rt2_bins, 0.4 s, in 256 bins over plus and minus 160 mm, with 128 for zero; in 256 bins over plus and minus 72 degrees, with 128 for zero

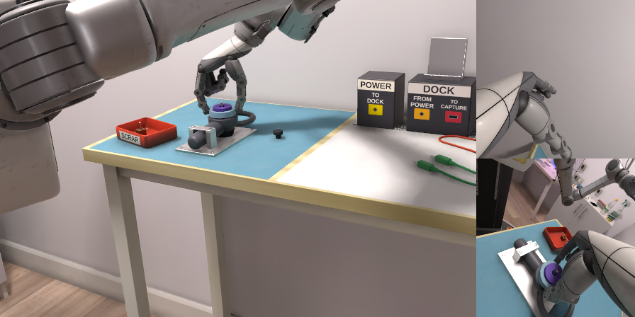R 542 80 867, -1 0 -100, -70 72 0, 33, tips 13 15 134, 16 81 135, 7 48 68, -11 47 60. L 386 531 1107, 84 -54 4, -54 -83 17, 104, tips 9 10 133, 25 -112 135, 6 -113 135, -11 -113 131. Base. Camera -121 -846 1185, 56 75 -36, 78 -62 -7

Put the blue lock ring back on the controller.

0 127 127 128 128 128 131 165 127 121 129 127 134 129 128 128 128 128 128 128 128 128 128 128 128 128 0 128 128 128 128 128 128 128 128 128 128 128 128 128 128 128
